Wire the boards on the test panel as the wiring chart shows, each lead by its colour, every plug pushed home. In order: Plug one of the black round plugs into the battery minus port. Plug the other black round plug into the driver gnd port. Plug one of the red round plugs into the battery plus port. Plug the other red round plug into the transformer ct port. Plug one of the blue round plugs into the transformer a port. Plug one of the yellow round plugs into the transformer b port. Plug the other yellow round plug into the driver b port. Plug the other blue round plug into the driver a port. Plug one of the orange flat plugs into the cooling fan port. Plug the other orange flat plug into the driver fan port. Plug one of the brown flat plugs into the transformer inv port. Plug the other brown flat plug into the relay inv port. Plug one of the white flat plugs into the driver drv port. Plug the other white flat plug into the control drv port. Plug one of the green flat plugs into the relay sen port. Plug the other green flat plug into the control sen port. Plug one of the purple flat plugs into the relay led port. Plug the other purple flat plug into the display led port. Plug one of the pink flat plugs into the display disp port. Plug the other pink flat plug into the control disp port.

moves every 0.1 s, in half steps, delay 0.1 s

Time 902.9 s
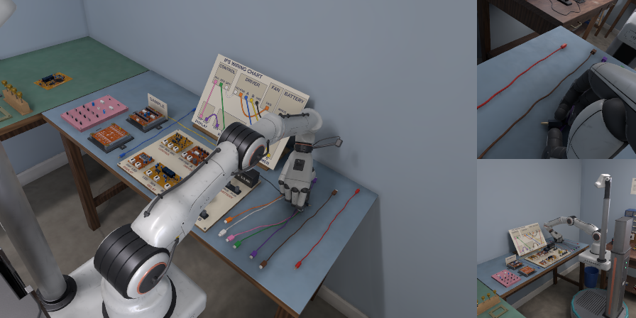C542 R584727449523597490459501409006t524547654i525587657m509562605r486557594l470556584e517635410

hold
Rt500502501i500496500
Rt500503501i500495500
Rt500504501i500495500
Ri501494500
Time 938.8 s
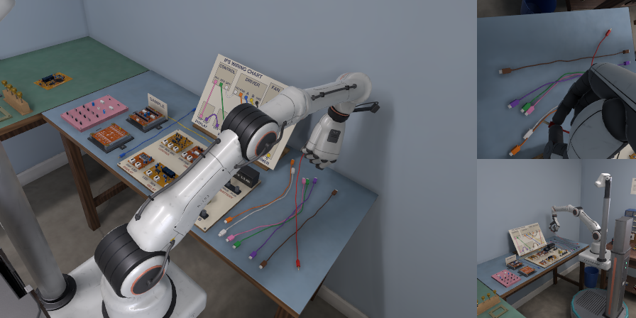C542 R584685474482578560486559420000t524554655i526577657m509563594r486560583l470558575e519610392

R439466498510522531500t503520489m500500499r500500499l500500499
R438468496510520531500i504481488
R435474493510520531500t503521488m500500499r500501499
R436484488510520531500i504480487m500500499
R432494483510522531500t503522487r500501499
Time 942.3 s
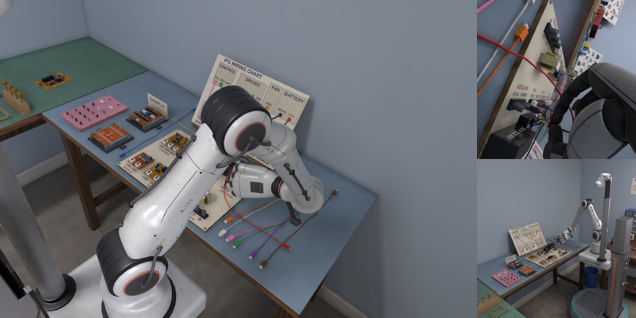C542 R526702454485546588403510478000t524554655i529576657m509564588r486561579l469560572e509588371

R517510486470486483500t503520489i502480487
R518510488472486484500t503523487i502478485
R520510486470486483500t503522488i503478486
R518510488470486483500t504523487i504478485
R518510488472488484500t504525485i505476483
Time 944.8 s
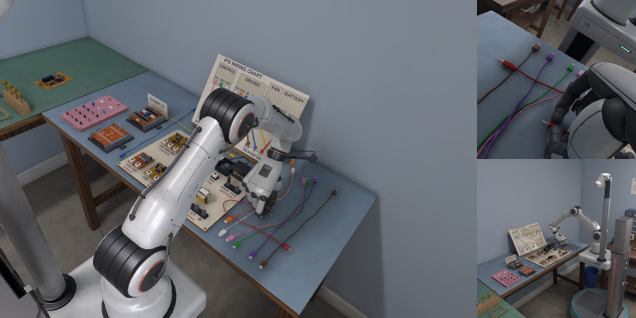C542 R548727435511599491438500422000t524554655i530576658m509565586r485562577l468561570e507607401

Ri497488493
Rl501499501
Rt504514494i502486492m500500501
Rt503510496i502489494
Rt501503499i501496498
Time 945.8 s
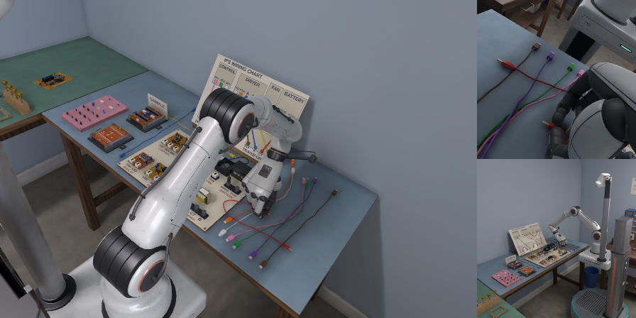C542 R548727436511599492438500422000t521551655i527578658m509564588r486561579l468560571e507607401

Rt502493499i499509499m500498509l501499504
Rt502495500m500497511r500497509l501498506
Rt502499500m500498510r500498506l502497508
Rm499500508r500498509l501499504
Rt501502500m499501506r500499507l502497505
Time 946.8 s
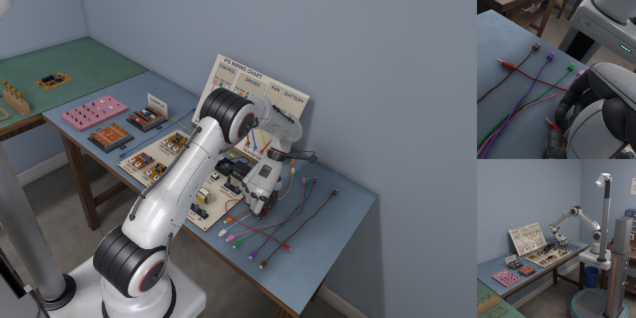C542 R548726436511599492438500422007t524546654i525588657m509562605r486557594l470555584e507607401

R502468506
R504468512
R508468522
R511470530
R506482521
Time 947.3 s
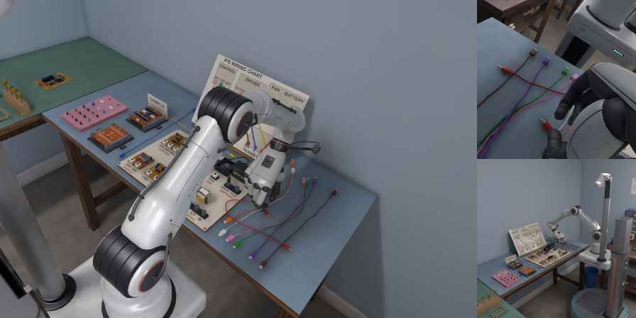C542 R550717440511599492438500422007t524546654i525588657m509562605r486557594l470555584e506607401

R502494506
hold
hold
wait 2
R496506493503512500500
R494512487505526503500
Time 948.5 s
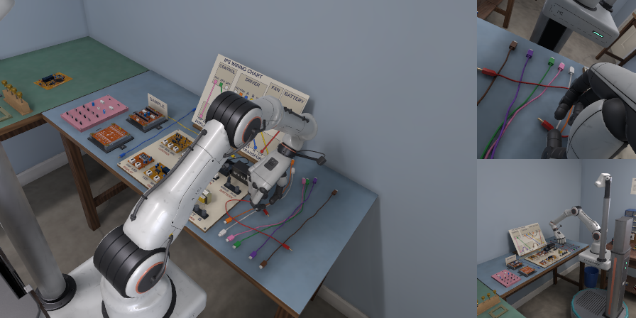C542 R548722439506600493418501442007t524546654i525588657m509562605r486557594l470555584e511607397

R498524494503514503500
R499522496503506500500
R500516497
R500508497
R499502498i499499500
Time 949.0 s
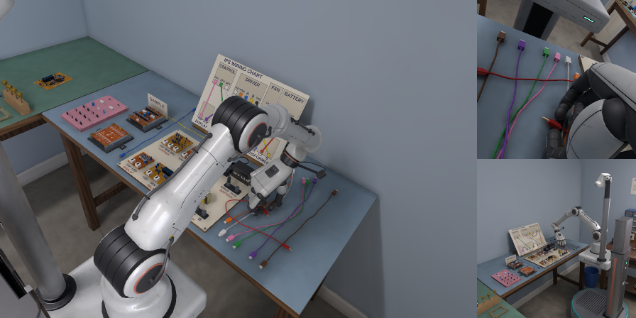C542 R548728438503600495411501453007t524546654i525588657m509562605r486557594l470555584e514609397

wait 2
Rt500504500i500496501
hold
Rt500504500i501496500
Rt500503500i501495500
Rt500503500
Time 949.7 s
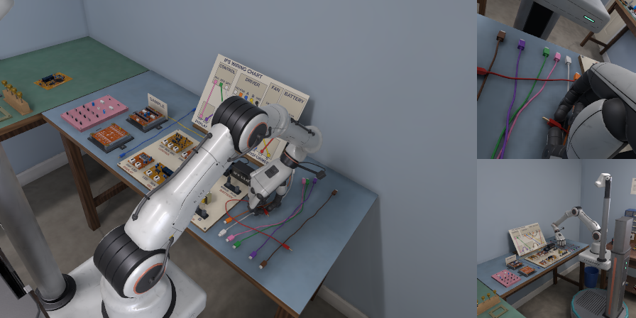C542 R548728438503600495412501453001t524550654i526584656m509562605r486557594l470555584e514609397

Rt500503500i500496501
Rt500498500i499501500
Rt500502498i500497498m500500499r500500499l501501499
Rt500503498i500496498m500500497r500500497l501501498
hold
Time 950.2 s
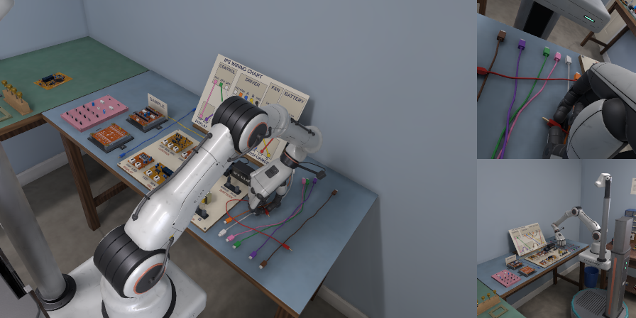C542 R548728438504600495412501453000t524552654i526580655m509562605r486557593l470555584e514609397

Ri500497500m500500498r500500497l500500498
R499498498i500498500m500500499
Rm500500499
Rt501503499
hold
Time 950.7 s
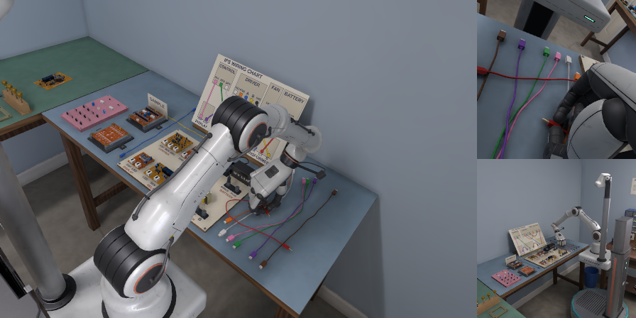C542 R548728438504600495412501453000t524552654i526579656m509562602r486557590l470556581e514609396

R499494498
R499484498
R499472498507502502500i500497499
R499464498518504506500t500503499m500500499
R496460498528508509500t501504499i501496498r500501499l501501499
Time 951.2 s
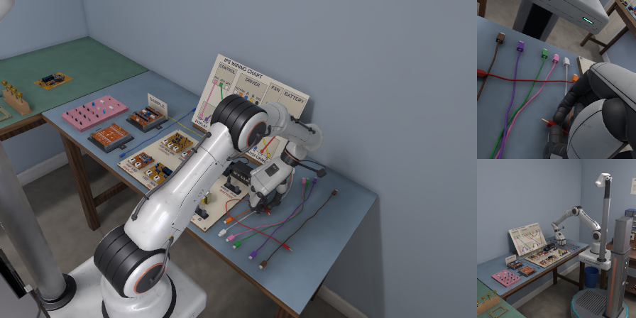C542 R548725438503600497411501454000t525553654i526578656m509562602r486557590l470556581e513607395

R494460499532510508500t501505499i501495498m500500498
R491460502533508509500t501506498r500501498
R490460503534508511500t501507498i501494497l500500499
R488462504534508511500t500507497i501493496m500500499
R485464504533510509500t500508497i501492496
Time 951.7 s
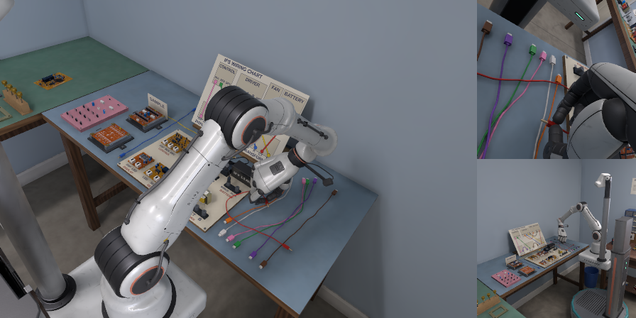C542 R546714440497597526408507462000t525554654i526578657m509562599r486558588l470557580e510595383

R484464505533510509500
R481466505534508511500t501509496i502491495m500500499r500500499l500500499
R479470509534508511500
R476472512533508509500t501510495i502490494m500500499r500500498
R473476511533508509500
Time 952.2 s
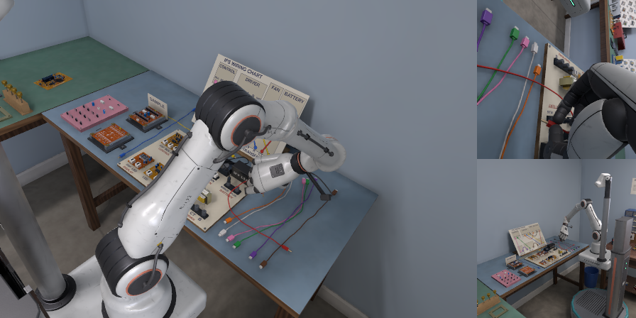C542 R541704444492583555404509473000t524554655i526578657m509562598r486558587l469557579e506588373

R470478511534508511500t501511495i502489494m500500499l501500499
R470482514534508511500t502512494i503488493m500500498
R469486515534508511500
R467490517534510511500t502513494i502487493r499501499l500501499
R467490517533510509500t501513493i501486492
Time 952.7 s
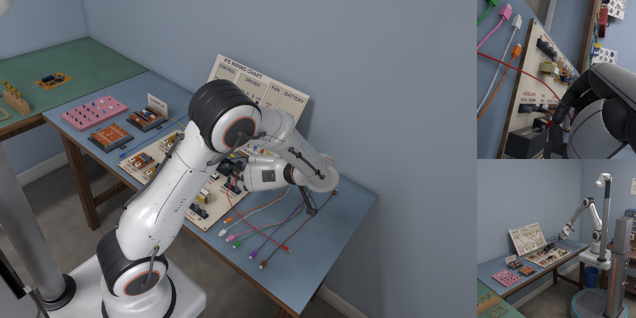C542 R534698450492561578402508483000t525554655i528578657m509562596r486558586l470557578e504585367

R464494516533508509500
R464498516536508509500t502514492i503485491m500500499r500500499
R470508514536508509500
R478520511533508509500t501515492i501485490m500500499r500501499l501500499
R488520504523506507500t502517491i496486491m500500499r500501499
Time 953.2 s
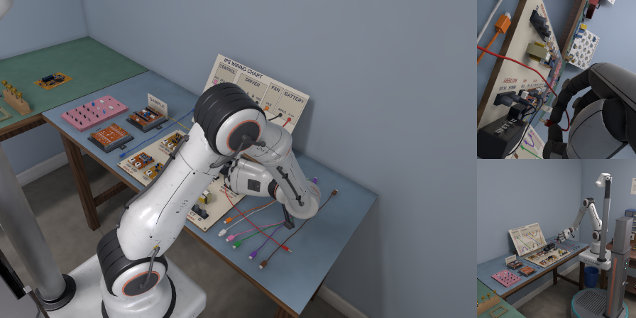C542 R525697456496530595400503495000t524554655i534576656m509562595r486559585l469558577e510588369

R494512499511502504500
Rt504518490i496485490m500501499r500500499
R499498498500500500500
Rt506519489i498483489m500500499r500501499l500500499
Rt504520489m500500499
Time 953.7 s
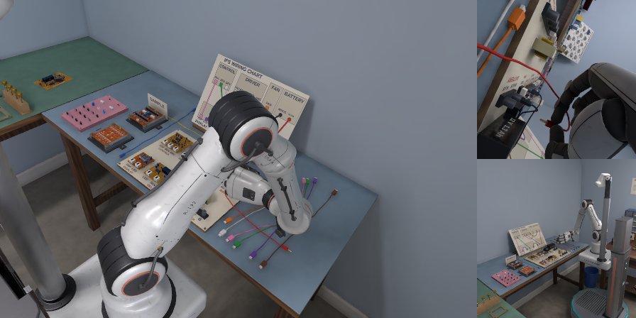C542 R524699456498522597400501497000t523554655i527577657m509563594r486559584l470558576e512591370

hold
R496510498499500498500t504521488i504480488m500500499r499500499l501501499
R494530499496500495500
R494540499495500494500t505522488i505479487m500500499r500500498
R496536498496500495500t504523487i504478486l500500499
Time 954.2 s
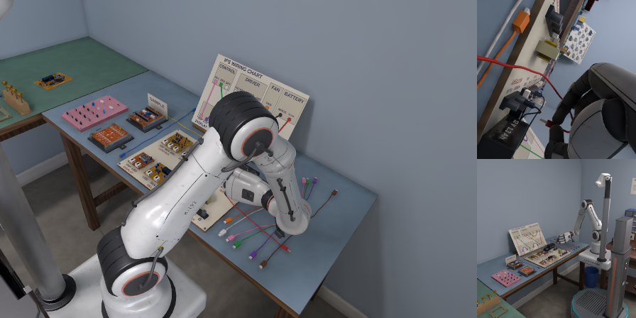C542 R523702456498524597400502497000t523554655i527577657m509563593r485560583l469558575e513591371

R497530497497500497500
R499526498t505524486i505477485m500501499r500501499
R499522498499500498500
R499516498t505525485i505476484m500500499
R499510498
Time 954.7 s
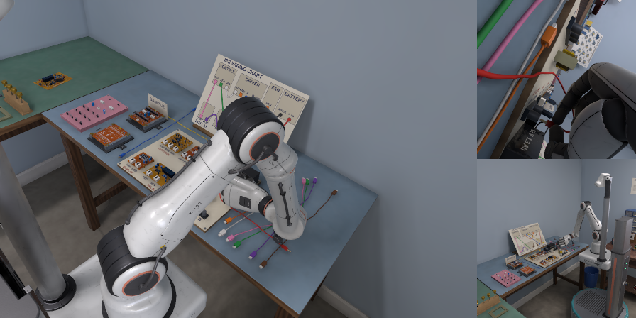C542 R523711456498526597400505497000t523554655i526577657m509564591r486560581l469558574e517596374

Rt505526484i505475483m500500499r499500499l501501499
hold
Rt505527484m500501499r500501499l500501499
hold
R500502497
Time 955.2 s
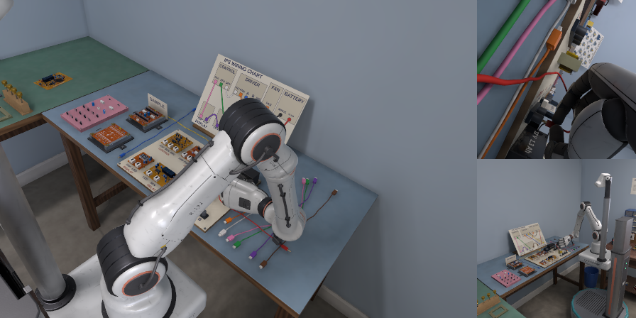C542 R523712456498526597400505497000t523554655i527577657m510564590r485561580l469559573e518596374

R500506497
R500510497
R500512497
R499514498
R499518498
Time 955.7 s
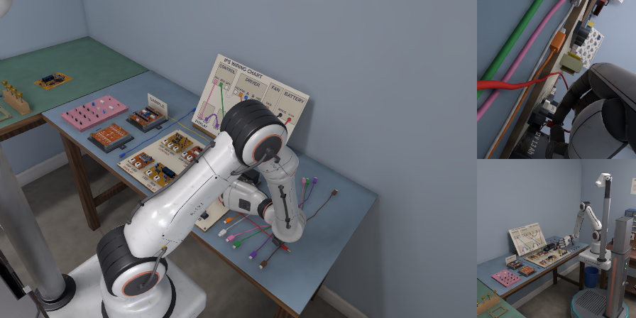C542 R523713456498526597400505497000t522555655i526578658m510564590r486561580l469560573e518597374

R499514498i506474482m500500499r499500499
R497512497
hold
hold
R497506500t504514493i503486492
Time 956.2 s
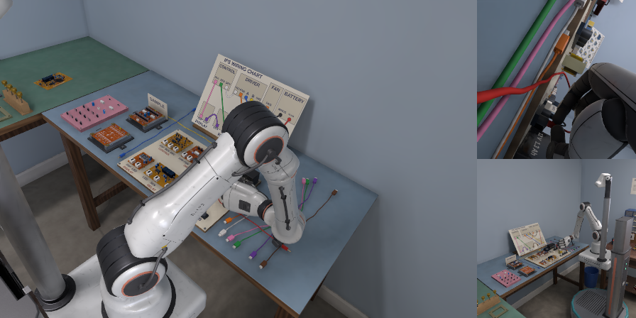C542 R523714456499526597400505497000t521555655i526578658m510564589r485561580l468560572e519598375

R497502500t501500500i500499500
Rt500499500i500501500
Rt500498500i500502500
Rt500498500i500503500
R499498498t500497500i499503500
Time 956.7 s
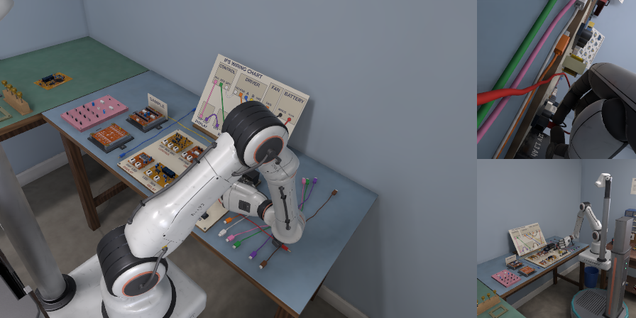C542 R523715456498526597400505497000t521553655i526579658m510564589r485561579l468560572e519598374

R498490488t502491500i499508499m500498506r500498505l501497503
R499480477m500497510l500498504
R500470472t502497499m499497511r501496506l501497508
R500462472i500501500m499500509r500498507l501499505
R500452472t501502500m500500503r500499506
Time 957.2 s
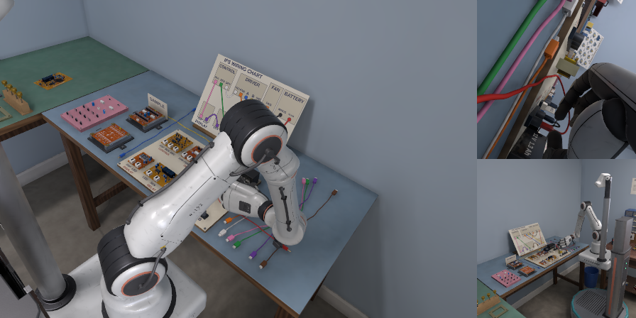C542 R523711452499526597400505497008t523544655i525587657m509561598r486558585l468557577e517595371

R500448474m500500503r500501505l501500502
R499464483m500501503r500500503l501500502
Rm500501503r500500503l501500502
Rl500500502
Rl500500502
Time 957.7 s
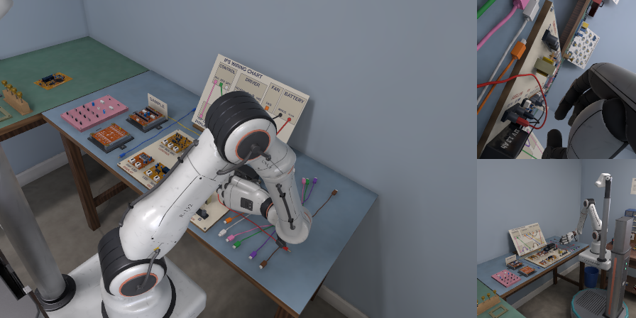C542 R523702447499526597400505497007t524546655i525588657m509562605r486557593l470556582e511588366

R499498498
Rl501499501 B493504500
B482512500
B469520500
B459527500
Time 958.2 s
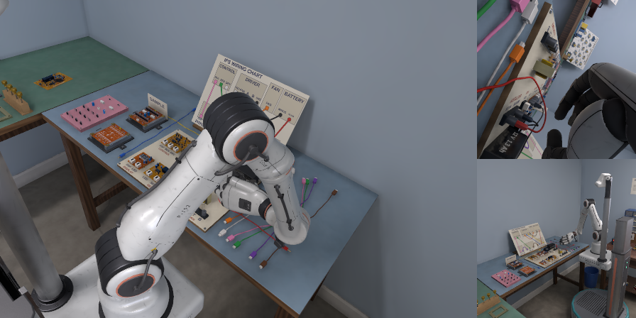C542 R520702446498526597400505497007t524546655i525588657m509562605r486557594l470555584e508588365

B453530500
B451532500
B455529500
B461525500
B470519500
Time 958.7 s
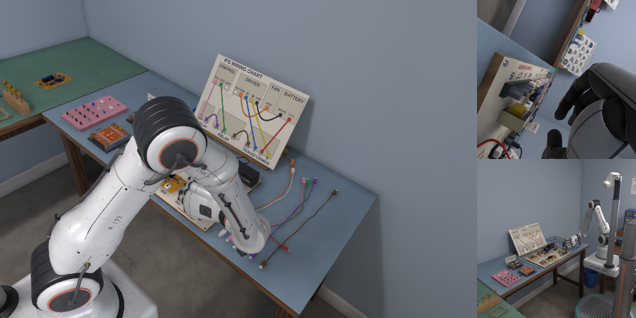C542 R491702437498526597400505497007t524546655i525588657m509562605r486557594l470555584e480588356

B481513500
hold
hold
hold
hold
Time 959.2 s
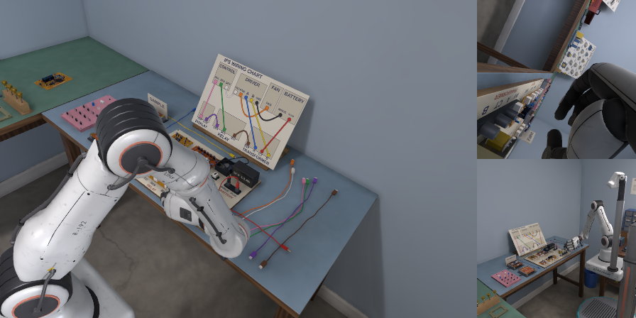C542 R482702434499526597400505497007t524546655i525588657m509562605r486557594l470555584e470588353

hold
R526498491487494493500
R554496484474488487500
R570494482469486484500
R569496483466486484500
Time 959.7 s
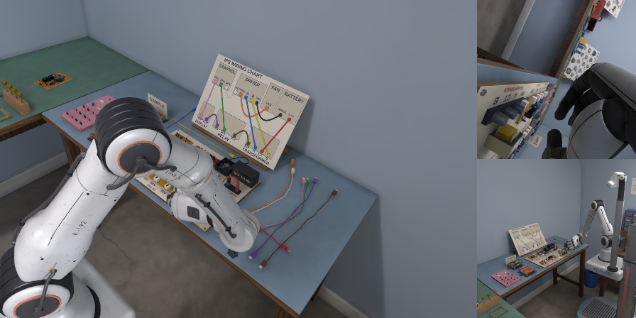C542 R489702432495537593401510490007t524546655i525588657m509562605r486557594l470555584e469587352

R571496483465486482500
R569496483466486484500
R566496483469488484500
R567496484468488482500
R567498484468486482500
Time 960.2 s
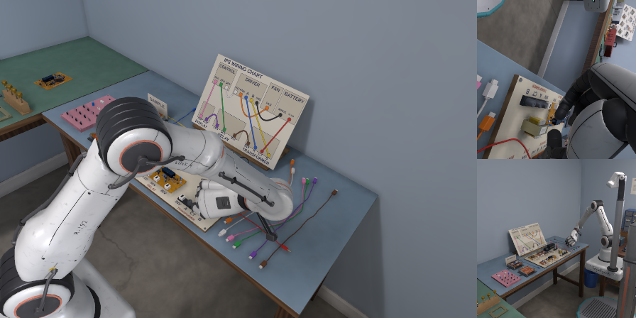C542 R505703427491562578405518475007t524546655i525588657m509562605r486557594l470555584e470588353

R567498484466486484500
R567496484466488484500
R564496484468488482500
R566498483468486482500
R566498483466486481500
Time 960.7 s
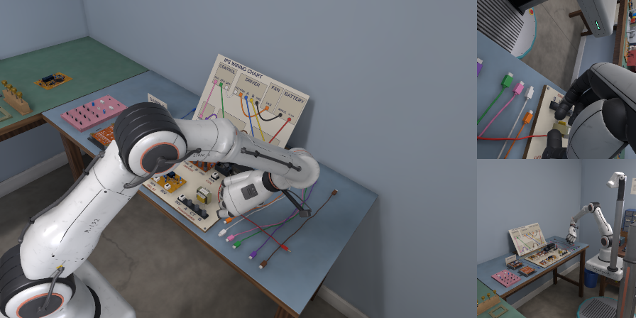C542 R523703421492583555412520457007t524546655i525588657m509562605r486557594l470555584e475594359

R567498484466486481500
R564498484468488482500
R564500484468488482500
R564502484468486482500
R563508485468486482500
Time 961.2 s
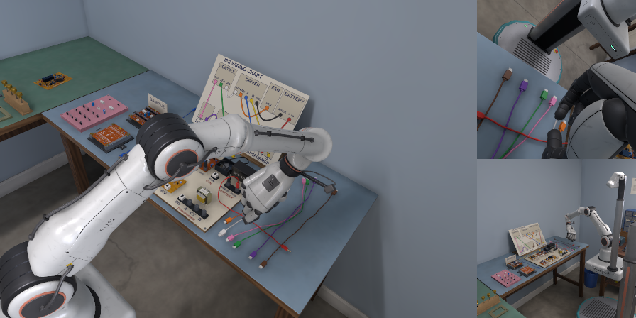C542 R541704415500596527422517440007t524546655i525588657m509562605r486557594l470555584e481605368

R563514485468486482500
R560524485466486481500
R554534487466486481500
R542546489468486482500
R531550493469486484500
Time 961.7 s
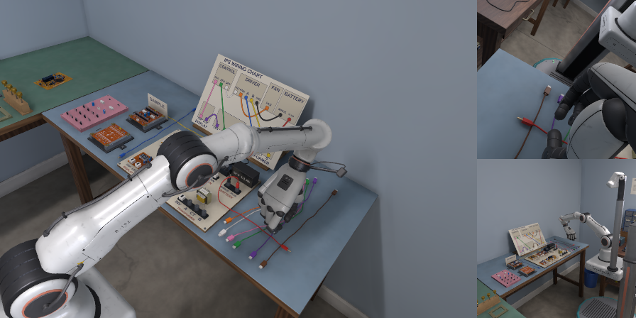C542 R558710410512599498433507426007t524546655i525588657m509562605r486557594l470555584e488623378

R517534496480492488500
hold
hold
hold
hold
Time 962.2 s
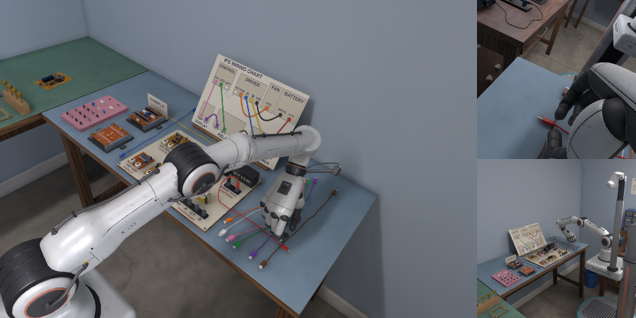C542 R563717408520597485438501422007t524546655i525588657m509562605r486557594l470555584e489633383

hold
hold
R500500497
hold
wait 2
R492516481500498500500
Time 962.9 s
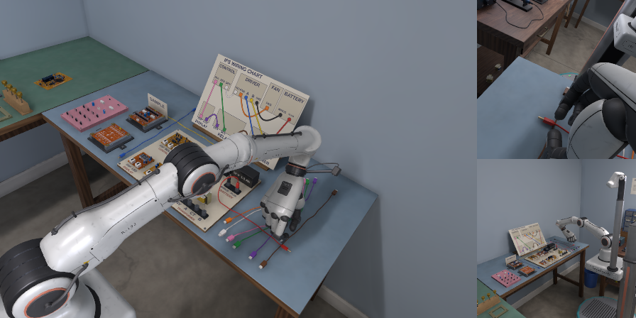C542 R563717408520597485438501422007t524546655i525588657m509562605r486557594l470555584e489633383

R487532465500496500500
R488538466500496500500
R492530481
R495528491
R497522497
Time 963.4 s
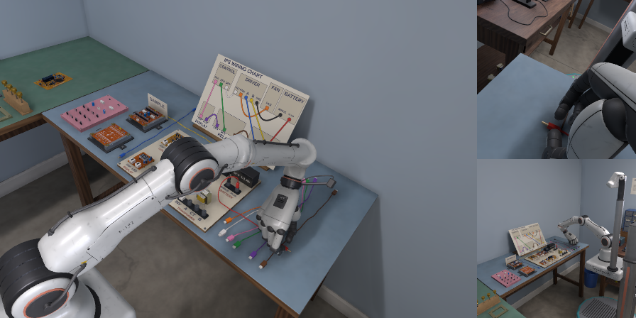C542 R561725402521597485440501420007t524546655i525588657m509562605r486557594l470555584e488628381

R497512500
R497502500
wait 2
Rt500504500i500495500
hold
Rt500504500i500495500
